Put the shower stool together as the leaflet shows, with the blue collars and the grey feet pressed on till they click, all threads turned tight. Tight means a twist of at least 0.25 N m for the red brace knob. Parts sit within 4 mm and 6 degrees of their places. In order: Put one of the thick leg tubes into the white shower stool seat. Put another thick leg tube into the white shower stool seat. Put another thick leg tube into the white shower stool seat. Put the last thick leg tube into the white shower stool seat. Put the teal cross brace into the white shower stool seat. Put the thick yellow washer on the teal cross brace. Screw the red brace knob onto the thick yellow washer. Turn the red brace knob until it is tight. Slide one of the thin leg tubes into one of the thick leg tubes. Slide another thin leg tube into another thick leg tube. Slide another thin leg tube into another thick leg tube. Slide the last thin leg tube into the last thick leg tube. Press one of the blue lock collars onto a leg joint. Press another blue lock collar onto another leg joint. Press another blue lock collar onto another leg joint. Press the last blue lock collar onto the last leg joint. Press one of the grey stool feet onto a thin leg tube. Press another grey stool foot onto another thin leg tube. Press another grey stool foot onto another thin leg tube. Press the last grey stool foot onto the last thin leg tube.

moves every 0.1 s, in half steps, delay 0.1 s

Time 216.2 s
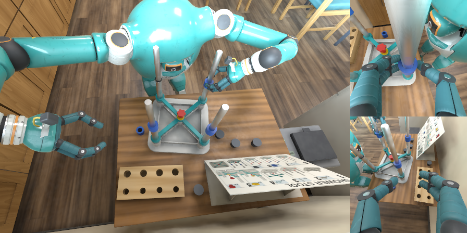C563 R454604292573566519525500403044t500469645i512530647m488530647e383588347 L544636367426567506511504599030t500523644i512477646m488475646e635625414

R495526510495478516500 Lt500501500i500499500m500499500
R491542515491466524500 L502500500t500502500i500497500m500497500
R489552519487456529500 L506498500t500502499i500497499m500496499
R489556521482450531500 L518492499t500503500i500496500m500496500
R491554520480446531500 L530484496t500503499i500497500
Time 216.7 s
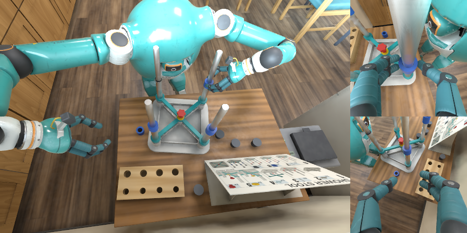C563 R451614296552580531552500414047t500467646i512531647m488531647e386590342 L545635366426567506511503599037t500527645i512473646m488472646e635628413

R493548522478444529500 L542478496
R493542520475442525500 L558472501500500498500t500502500
R495538520475440519500 L579466510t500502501i500499500
R499534520477442515500 L592468527t500502501
R499530520477444511500 L591478549504500500500i500499500e513464595
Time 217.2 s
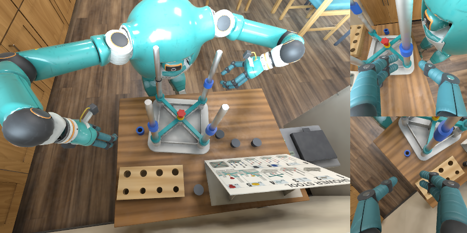C563 R448626301515595529588500453047t500467646i512531647m488531647e389592337 L561628368426567505511504599043t500530645i512471646m488470647e637623421

R501524518478446507500e495492510 L585488564e505470600
R501522518478446505500 L580492570504502500500e499498586
R503520516478446503500 L578496568504502500500
R503524518480444501500 L569498560
R503522520480440497500 L557498551504502498500t500501500
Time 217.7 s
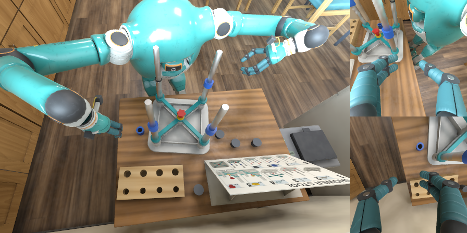C563 R448633305499599511600500503047t500467646i512531647m488531647e387591339 L583625385426567507511502599044t500531645i512470646m488470647e638621444

R503522522478438495500 L540498538
R505524522480436493500 L527498527
R509526522482436491500 L517500513
R509526522483438489500 L506502506502500500500
R511528523483438485500
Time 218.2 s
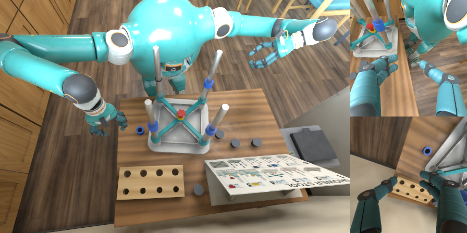C563 R450640311504600493581501558047t500467646i512531647m488531647e382587349 L592624392426567508511500599045t500532645i512470646m488470647e636627449

R513532525485436483500
R516536529487436483500 L500500500
R520540531489438481500
R524546533491438478500
R526550535493438478500
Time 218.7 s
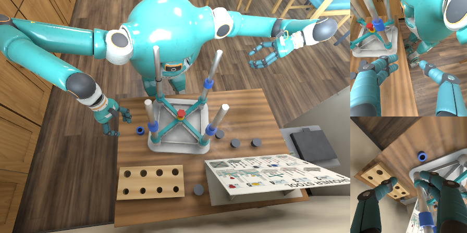C563 R454648317523597489541500591047t500467646i512531647m488531647e377583364 L592624392426567508511500599045t500532645i512470646m488470647e636627450

R528560535495438478500
R528568533497438476500
R526572529501442478500
R521572523501448480500
R515564515501460484500
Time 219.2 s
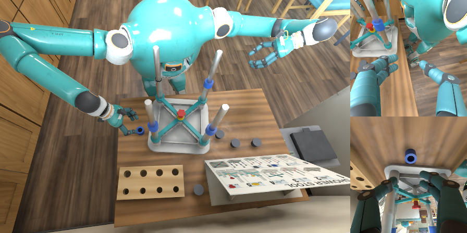C563 R462665327545589507485500599047t500467646i512531647m488531647e377585362 L592624392426567508511500599045t500532645i512470646m488470647e636627450

R507552510501470490500
R502538504502480494500
R500526500502486496500
R500514500
hold
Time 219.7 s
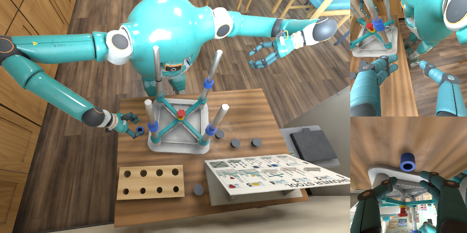C563 R464678330550584522459500591047t500467646i512531647m488531647e380590352 L592624392426567508511500599045t500532645i512470646m488470647e636627450

R502500500500500500500
R502500500
hold
hold
R500516500
R500532498500498502500
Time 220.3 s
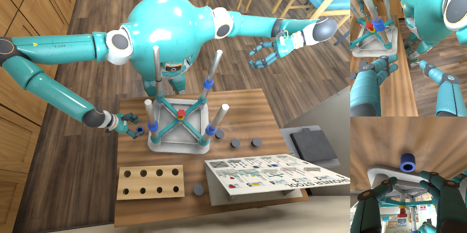C563 R465678330550584522459500591047t500467646i512531647m488531647e380590351 L592624392426567508511500599045t500532645i512470646m488470647e636627450

R500542498
R500542498t500505500i500495500m500495500
R500536500t500513500i500487500m500487500
R500526500
Rt500504499i500498499m500498499
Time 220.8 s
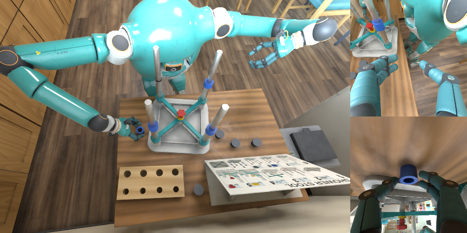C563 R465687330549584523458500591043t500469646i512529647m488529647e382594345 L592624392426567508511500599045t500532645i512470646m488470647e636627450

R498506500t500513495i500490496m500492497
Rt500525488i500480492m500483492
Rt500533484i500473490m500475490
hold
Ri500473490
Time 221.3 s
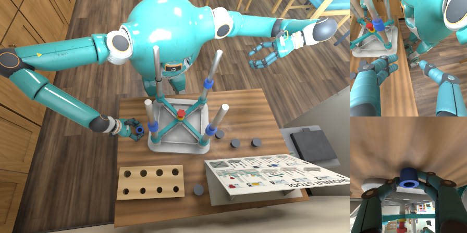C563 R465690330549584523458500591030t500477645i512524646m488522646e382595344 L592624392426567508511500599045t500532645i512470646m488470647e636627450

hold
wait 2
R500488500
R500472500
R500452502
R500434502500498500500
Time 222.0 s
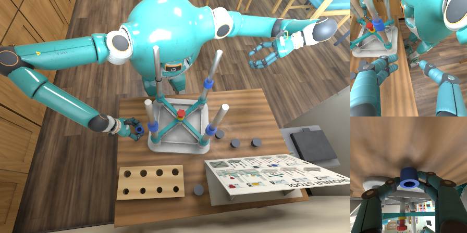C563 R465688330549584523458500591029t500477645i512524646m488522646e382594346 L592624392426567508511500599045t500532645i512470646m488470647e636627450

R502410504500494500500
R502392506500492498500e484480547
R503382512500490498500e482490547
R505380516502486500500e488492533
R505382518502482500500e493496518
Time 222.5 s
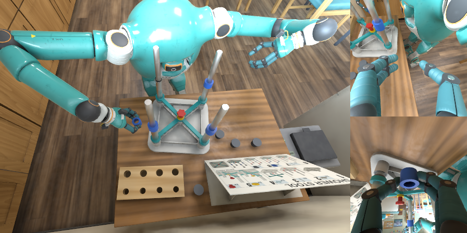C563 R465665330548585524454501589029t500477645i512524646m488522646e378588357 L592624392426567508511500599045t500532645i512470646m488470647e636627450

R507382520502480500500
R509380522502478498500
R511382521502474498500
R515382517502472500500
R521382515502472500500
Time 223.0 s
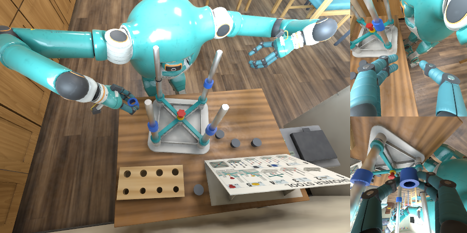C563 R466633336543585531440501580029t500477645i512524646m488522646e378588357 L592624392426567508511500599045t500532645i512470646m488470647e636627450

R529382513502472500500
R535384512502470500500
R543392524502466500500
R550402541502462500500e588470417
R553418565502460500500
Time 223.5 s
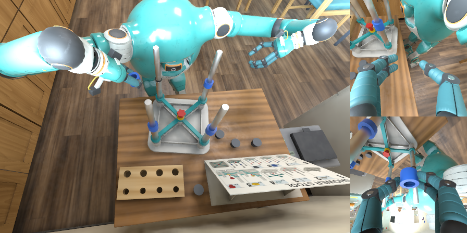C563 R473599341531585542419500559029t500477645i512524646m488522646e392586336 L592624392426567509511500599045t500532645i512470646m488470647e636627450

R552436581502460498500
R544458584502462498500
R536476576502466500500
R529492563502470500500
R523502549502474498500e545484486
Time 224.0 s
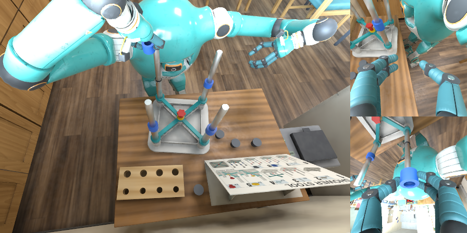C563 R485584361514585551404500528029t500477645i512524646m488522646e414577323 L592624392426567509511500599045t500532645i512470646m488470647e636627449

R514510529500478500500e530490490
R507512516500482500500
R502510506
R500506502
hold
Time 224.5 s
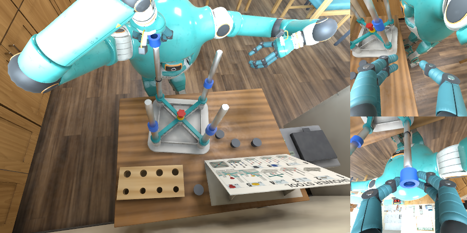C563 R488586369505585553400500510029t500477645i512524646m488522646e422575320 L592624392426567508511500599045t500532645i512470646m488470647e636627450

hold
R502500500
hold
R500500500
hold
Ri500472489
R502506502494500502500
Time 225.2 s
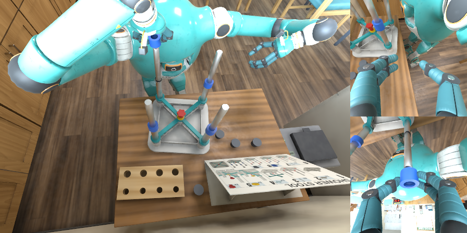C563 R488587369505585553401500510029t500477645i512524646m488522646e422575320 L592624392426567508511500599045t500532645i512470646m488470647e636627450

R504514504488500503500
R504518504488498503500
R502518502494500502500
R500522500
R500526498 L500500500
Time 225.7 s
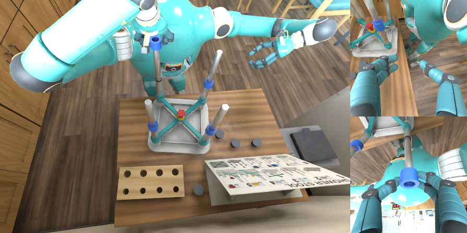C563 R489590369503588547400499509029t500477645i512524646m488522646e424574319 L592624392426567508511500599045t500532645i512470646m488470647e636627450

R500532500
R500538500e488510501
R500548500e484514501
R500560500e484520499
R500574500e484528495
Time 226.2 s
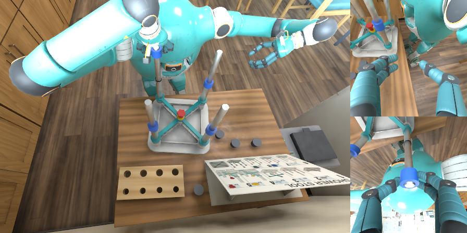C563 R489600369503588547401498510029t500477645i512524646m488522646e421578319 L592624393426567508511500599045t500532645i512470646m488470647e636627450

R502584500e484532493
R502590500e486534493
R502588498498502498500e486530497
R500582500
R500576500
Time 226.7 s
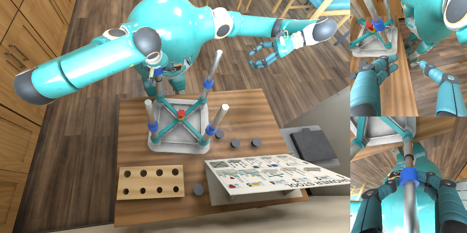C563 R489622369504588547401499510029t500477645i512524646m488522646e417586317 L592624392426567508511500599045t500532645i512470646m488470647e636627450

R500558500
R502538500500500500500
R502526500
R502522500
R502520500
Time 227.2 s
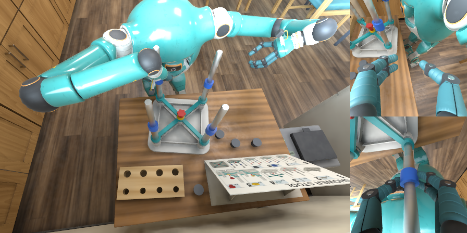C563 R489636369504588547401499510029t500477644i512524646m488522646e416592316 L592624392426567508511500599045t500532645i512470646m488470647e636627450

R502520500
R502522500i500473490
hold
hold
R500506500e498494502
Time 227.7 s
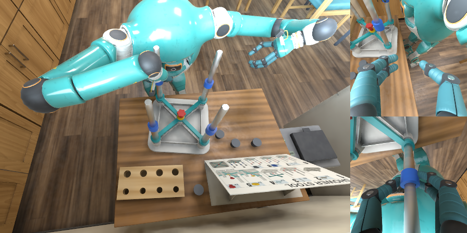C563 R489638369504588547401499510029t500478644i512525646m488523646e416593315 L592624393426567508511500599045t500532645i512470646m488470647e636627450

R500496500
R502496500
R502496500
hold
hold
Rt500516494i500486496m500487496 L505508484500498496500t500504500i500496500m500496500
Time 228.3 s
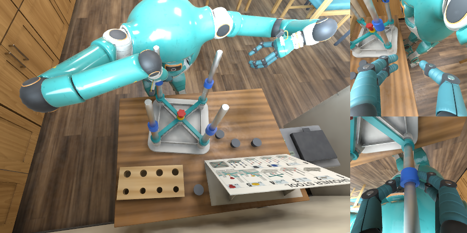C563 R489637369504588547401499510029t500478644i512525646m488523646e416592316 L592624392426567508511500599045t500532645i512470646m488470647e636627450

R502496498t500499500i500499500m500499500 L508518466500496492500e504478492
Rt500499500i500501500m500501500 L515530439497492484500i500496500e507464480
R502496498t500498500i500502500m500502500 L520540417497490478500
R499488490t500497500i500503500m500503500 L523546403499488474500
R499478482t500496500i500503500m500503500 L527548396499486472500
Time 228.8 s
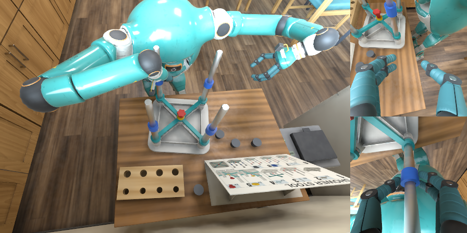C563 R489636369504588547401499510035t500475644i512528646m488526647e416592316 L596632378435576504505499600052t500535645i512466646m488466647e638620445

R497470472t500497500 L526552392497484472500
R496462464i500500499m500500499 L524554391497484472500
R489450452500504500500t500498501i500499500m500501500e475482517 L524552391498486470500
R479440443500512500500t500497501i500500501m500502500 L524552391501486472500
R455438436500526500500i500501501 L522552391501486474500e479508409
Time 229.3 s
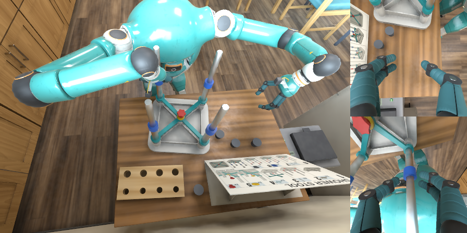C563 R488625359506588547401499513041t500471645i512529646m488529646e412590318 L603646349457590497493500600053t500535645i512466646m488466647e637621422

R431444436500540500500t500498500 L522556393501486474500e476502415
R409452441500552500500 L523560397501488474500
R397462447500558500500t500499500 L519568405501490476500
R393468450500562500500 L514572425501490480500
R395468451498564500500 L509570447501492484500
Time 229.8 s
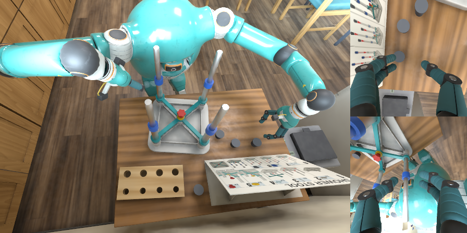C563 R466612342526588540416500554044t500469645i512530647m488530646e388587340 L610662322477597496482500598053t500535645i512466646m488466647e630624398

R404470457498560502500e449504605 L504560468499494488500
R414474460500554502500 L501548484500496492500
R430480468500542502500 L502536494500498494500
R447484475500530502500 L500524498500498496500
R463488482500520502500 L500512500
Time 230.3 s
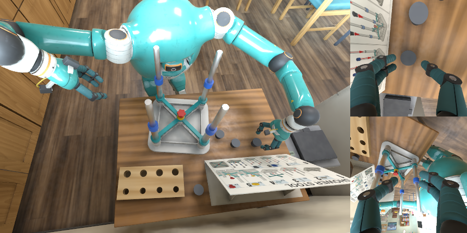C563 R444605331542588523451500587044t500469645i512530647m488530646e374588367 L612675316486599496478501597053t500535645i512466646m488466647e625629392

R475492487498514500500 L500506500
R488496493498508500500
hold
hold
R500500500
hold
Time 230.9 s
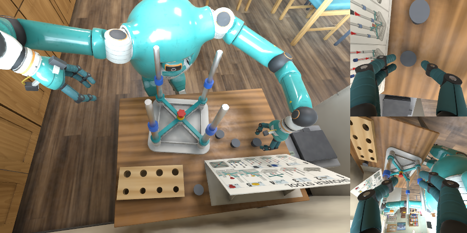C563 R439604329543588519459501591044t500469645i512530647m488530646e373588371 L612677316486599496477501597053t500535645i512466646m488466647e625630392

hold
L500520498
L500538498
L498548500
L500544500t500496501i500504501m500504500
L500538500t500488501i500512501m500512500
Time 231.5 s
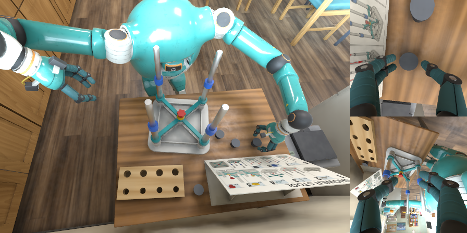C563 R439604329543588519459501591044t500469645i512530647m488530646e373588371 L611683316486599496477500597053t500535645i512466646m488466647e625633392

L500526500t500488500i500512500m500512500
L500514500t500487500i500513500m500512500
Lt500487500i500513500m500513500
Lt500496499i500503499m500503499
Lt500487494i500509496m500509496
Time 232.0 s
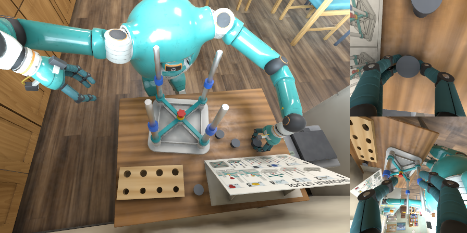C563 R439604329543588519459501591044t500469645i512530647m488530646e373588371 L611689316486599496477501597027t500523646i512479647m488478647e624635393

Lt500477488i500517492m500516492
Lt500473486i500520491m500520491
Lt500474488i500522492m500521492
Li500521492
Lt500477489
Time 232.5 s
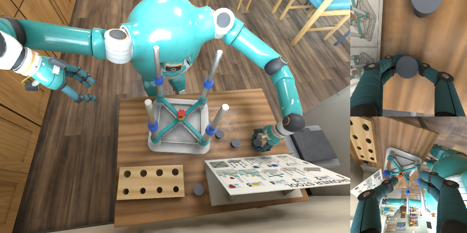C563 R439604329543588519459501591044t500469645i512530647m488530646e373588371 L611689316486599496477501597021t500518644i512480646m488480646e624635393

hold
hold
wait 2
L500486500
L498470500
L496450502500502500500
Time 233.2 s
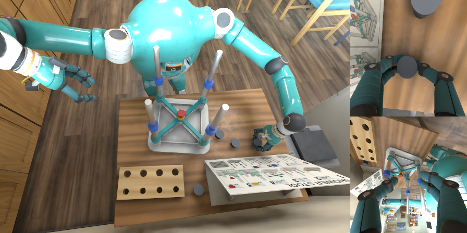C563 R439604329543588519459501591044t500469645i512530647m488530646e373588371 L611687316486599496477501597019t500518644i512482646m488482645e624635393

L492432502500504500500
L482410509500510500500
L467396516500516500500
L453392522500520500500e508444496
L441396527500522500500e506434494
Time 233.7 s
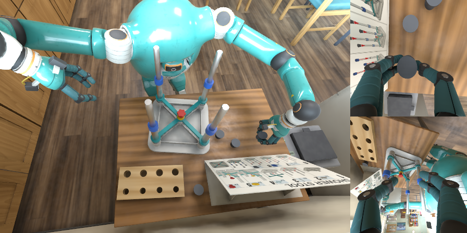C563 R439604329543588519459501591044t500469645i512530647m488530646e373588371 L606665318486599497486501599019t500518644i512482646m488482645e626626392

L434402532502522500500e504428498
L428408534502522502500e500428496
L424412534502524502500e494428492
L420416536500524500500e487440485
Re500502500 L416418536500524500500e483438485
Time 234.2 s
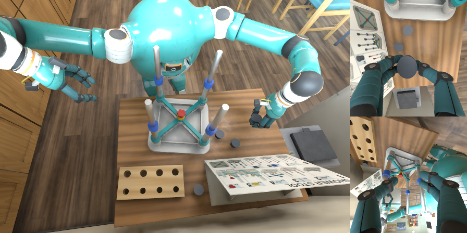C563 R439604329543588519459501591044t500469645i512530647m488530646e373588371 L587639327486599500508501600019t500518644i512482646m488482645e626608391

L414422537502522502500e479440483
L412420537500520502500e473432481
L410424537500520500500e469440478
L410424535500518500500e461438474
L408428533500514502500e455434476
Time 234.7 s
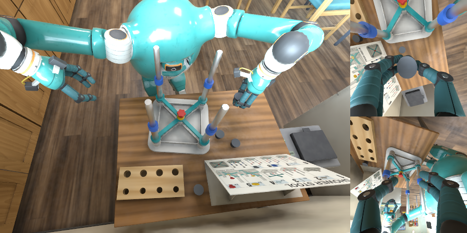C563 R439604329543588519459501591044t500469645i512530647m488530646e373588371 L563618337487599502527502596019t500518644i512482646m488482645e620591386

L407428531500510502500e451440475
L405428531500508500500e443440473
L403432531500506500500e437430481
L400436533500504500500e433432485
L400438535500506502500e427442484
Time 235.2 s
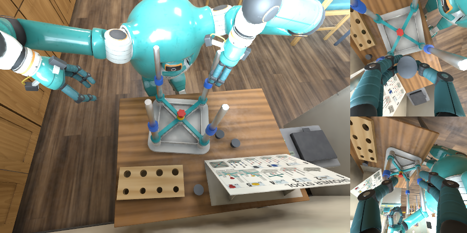C563 R439604329543588519459501591044t500469645i512530647m488530646e373588371 L537599346487599503535502594019t500518644i512482646m488482645e606573379

L400442539500510502500e425450484
L400446543498514500500
L400448547498518500500
L401454551500524500500
L403462553500528502500
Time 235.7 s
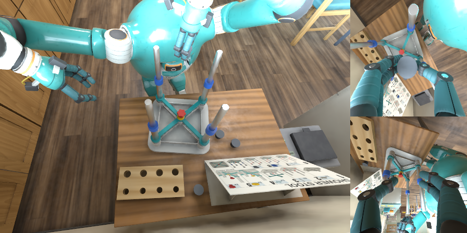C563 R439604329543588519459501591044t500469645i512530647m488530646e373588371 L510584358488599504547502588019t500518644i512482646m488482645e584559375

L412480549498530502500t500478491i500520492
L428496542498530502500
L447514529500526502500
L467526518500524500500
L484528509500518500500
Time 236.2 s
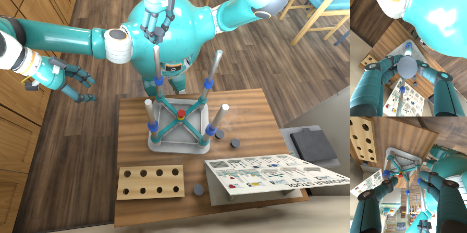C563 R439604329543588519459501591044t500469645i512530647m488530646e373588371 L490583369489599506568503573019t500518644i512482646m488482645e565555373

L494522504500510502500
L500512502
L500504500
hold
hold
hold
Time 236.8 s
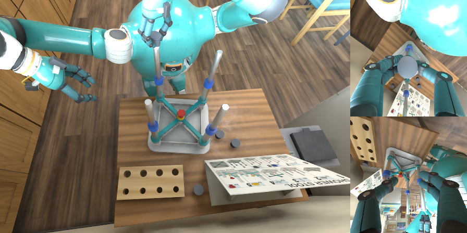C563 R439604329543588519459501591044t500469645i512530647m488530646e373588371 L489586370489599507573504568019t500518644i512482646m488482645e564557371

L502510500502500500500t500475487i500522490m500521491
L502518500504500500500t500473486i500524489m500522491
L500520500504500500500t500472485i500525488m500524490
L500518500
L500518500
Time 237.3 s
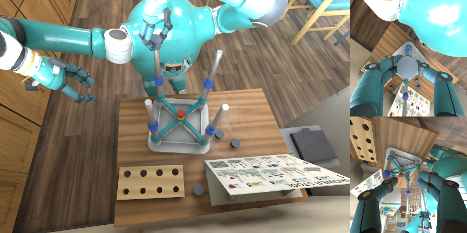C563 R439604329543588519459501591044t500469645i512530647m488530646e373588371 L489589370489599509573502569019t500518644i512482646m488482645e565559369

L500518500t500471485
L500512500
hold
hold
hold
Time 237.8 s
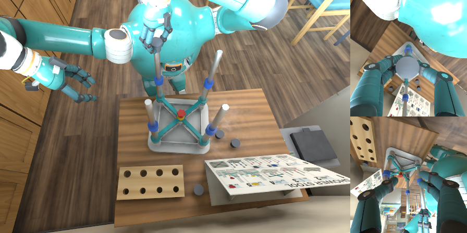C563 R439604329543588519459501591044t500469645i512530647m488530646e373588371 L489593370489599509573502568021t500519645i512481646m488481646e565561368

R500500500 L500510500500500502500
L500520500
L500522500
L500520500e506504498
L500520500
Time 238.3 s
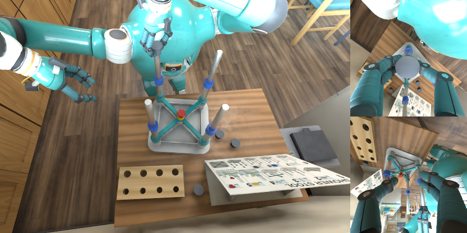C563 R439604329543588519459501591044t500469645i512530647m488530646e373588371 L489596370488599509573503569022t500520645i512480646m488480646e566563367

L500526500
Lt500468483i500526490
L500524500
hold
hold
L498508498
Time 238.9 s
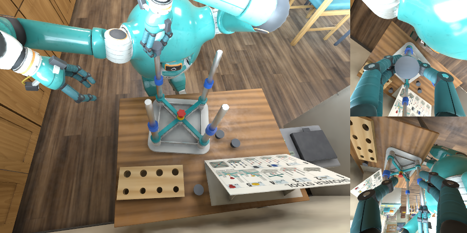C563 R439604329543588519459501591044t500469645i512530647m488530646e373588371 L489597370487599508573504569023t500520645i512480646m488480646e567563367

L498496498
L498496500
hold
hold
hold
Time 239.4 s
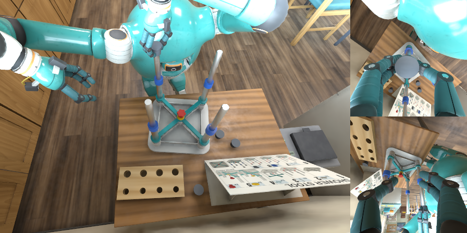C563 R439604329543588519459501591044t500469645i512530647m488530646e373588371 L488596370488599509573503569023t500520645i512479647m488479646e566562367

L500496500
L500494500
hold
hold
L500500500
hold
hold
hold
L500500500
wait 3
L500498500t500477490i500520493m500519493
L500494500t500493498i500506499m500506499
Lt500501500i500499500m500499500
Lt500502500i500498500m500498500
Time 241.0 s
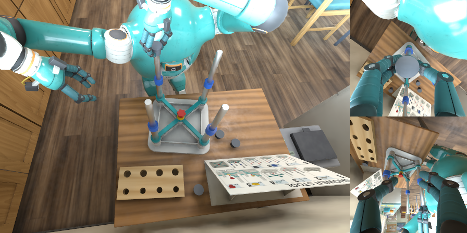C563 R439604329543588519459501591044t500469645i512530647m488530646e373588371 L488596370488599509573503568025t500521645i512479647m488479647e566562367

Lt500503499i500497499m500497499
Lt500503499i500496499m500496499
Lt500512500i500488500m500488500
Li500490500m500490500
Lt500508500
